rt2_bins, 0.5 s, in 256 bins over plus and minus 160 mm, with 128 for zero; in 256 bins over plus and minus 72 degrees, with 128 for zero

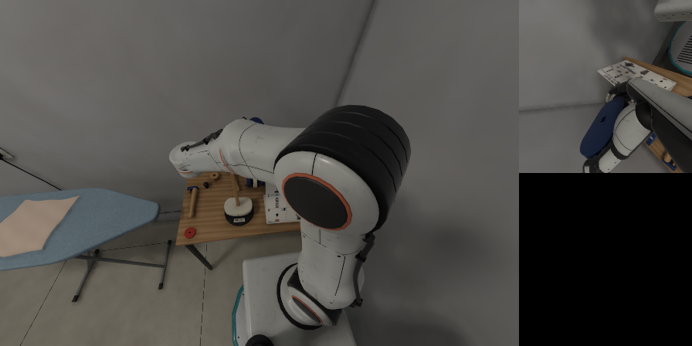R 548 75 496, 88 -48 -2, -37 -65 -67, 136, tips 22 -22 169, 32 170 167, 5 161 174, -22 181 159, -49 163 134. Base. Camera 18 148 920, 64 -8 -76, -13 -99 0

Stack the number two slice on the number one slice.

0 108 177 111 90 147 153 0 128 128 128 128 128 128 128 128 128 128 128 128 128 128 128 128 128 128
